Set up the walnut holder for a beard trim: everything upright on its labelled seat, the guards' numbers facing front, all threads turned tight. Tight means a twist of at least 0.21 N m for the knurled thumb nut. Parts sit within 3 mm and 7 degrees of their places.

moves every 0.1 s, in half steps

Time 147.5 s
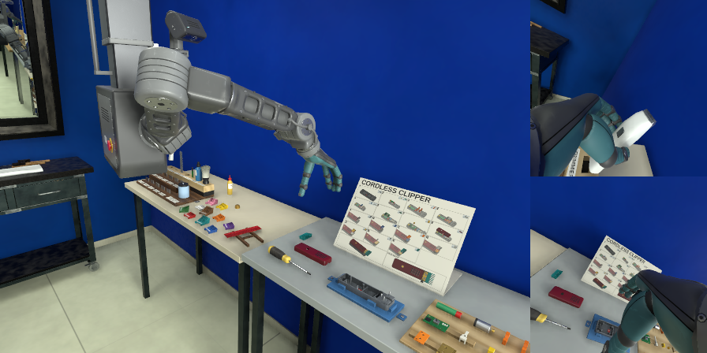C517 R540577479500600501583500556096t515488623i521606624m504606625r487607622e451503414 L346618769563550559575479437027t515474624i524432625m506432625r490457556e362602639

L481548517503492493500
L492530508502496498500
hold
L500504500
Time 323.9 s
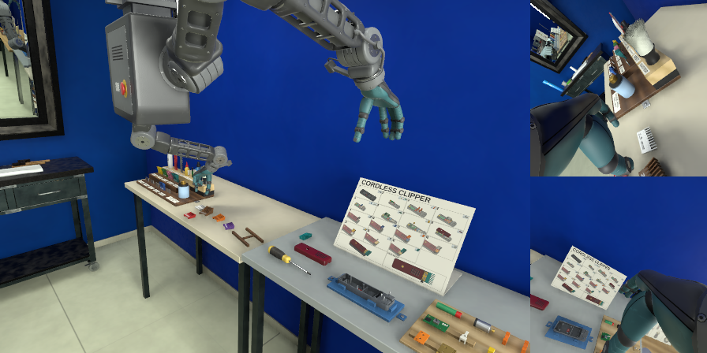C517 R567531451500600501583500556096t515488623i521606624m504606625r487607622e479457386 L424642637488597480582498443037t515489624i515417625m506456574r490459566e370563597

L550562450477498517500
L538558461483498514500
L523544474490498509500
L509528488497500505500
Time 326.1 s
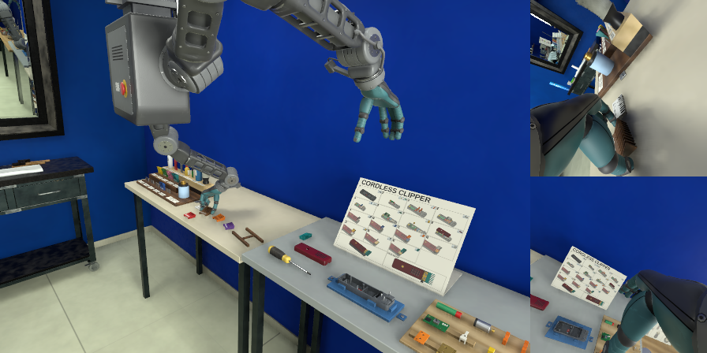C517 R567531451500600501583500556096t515488623i521606624m504606625r487607622e479457386 L432663629480593469583499444036t515488624i515418625m506456574r490459566e395568592

Lt500495500i500505500
Lt500496500i500505500
Lt500498500
Lt501494500i501509499m500500498r500500499
Lt501489499i501513498m500500497r500500497
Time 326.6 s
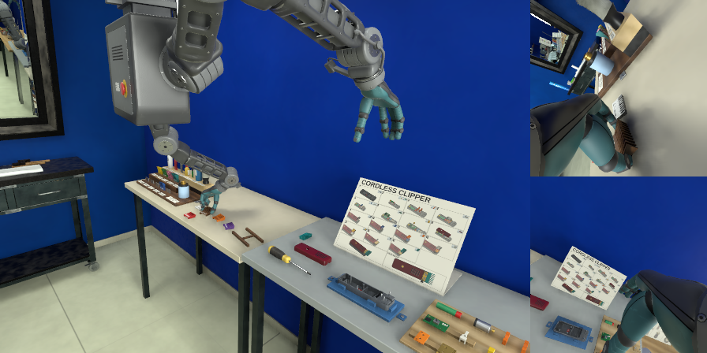C517 R567531451500600501583500556096t515488623i521606624m504606625r487607622e479457386 L432663629480593469583499444029t515485624i515426626m506456573r490459565e395568592

Lt501487498i501513497m500500497
Lt501485498i502514497m500500497r500500497
Li502514497m500500497r500500497
Lm500500497
Lm500500497r500500497
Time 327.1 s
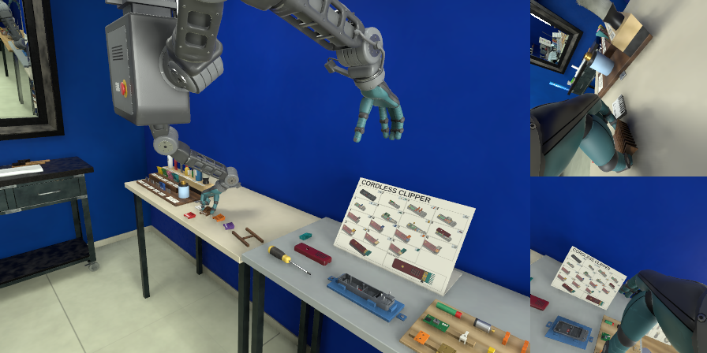C517 R567531451500600501583500556096t515488623i521606624m504606625r487607622e479457386 L432663629480593469583499444028t515484624i515427625m506456568r490459561e395568592

L500498500
L500490500m500500497r500499497
L498480502502500500500
L492460508505502497500
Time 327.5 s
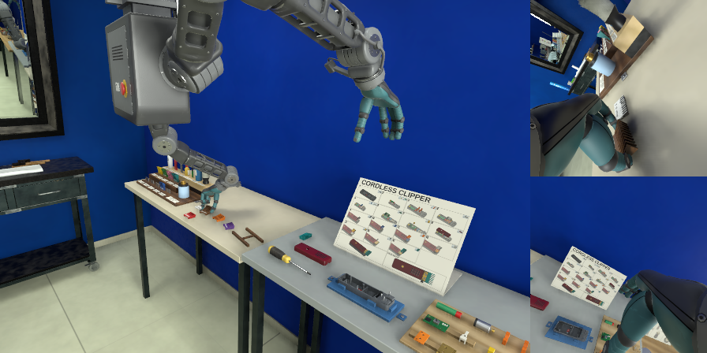C517 R567531451500600501583500556096t515488623i521606624m504606625r487607622e479457386 L432661629480593469583499444028t515484624i515427625m506456565r490458557e393568592

L484442520511502493500m500499498r500499499e432494516
L469430534520504487500e406486519
L461422546527506482500
L452420552528506479500
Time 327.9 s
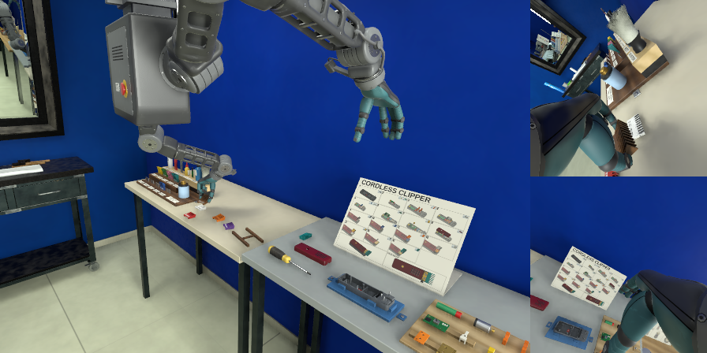C517 R567531451500600501583500556096t515488623i521606624m504606625r487607622e478457386 L426647636488598482581500441028t515484624i515427625m506455563r490457556e375565596

L451418556530506477500
L452418558532506476500
L451418556532506478500
L453420556532506478500e409436515
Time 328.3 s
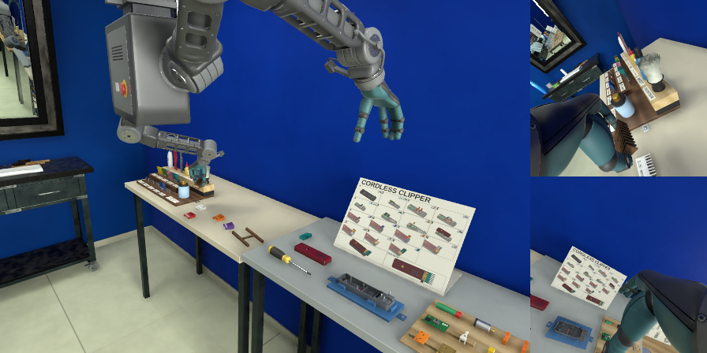C517 R567531451500600501583500556096t515488623i521606624m504606625r487607622e478457386 L417630649504600505578500438028t515484624i515427625m506455563r490457556e354556598

L453420556532506476500
L453424556530506479500
L458430551528506479500
L470446538521504485500
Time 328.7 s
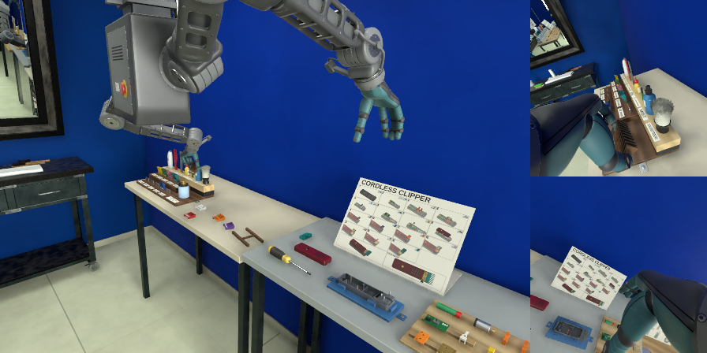C517 R567531451500600501583500556096t515488623i521606624m504606625r487607622e478457386 L408614661520595525575501434028t515484624i515427625m506455563r490457556e337542600

L479464525514502491500
L491482512
L495496505504500499500e494490501
L500500500
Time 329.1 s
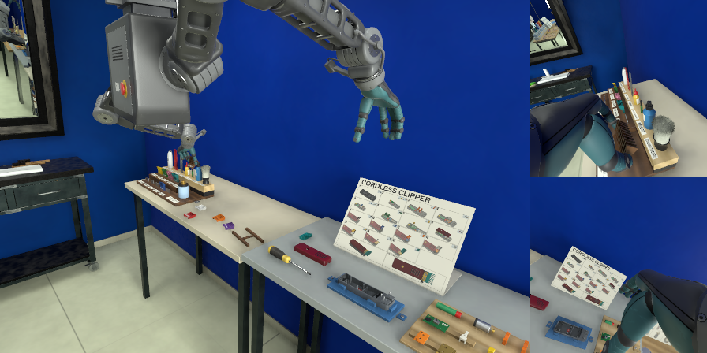C517 R567531451500600501583500556096t515488623i521606624m504606625r487607622e479457386 L406608664525592531575503434028t515484624i515427625m506455563r490457556e333538599

hold
L500502498
R500510500e500512500 L500510500e498510500
R500526500e500528500 L500526500e498526500
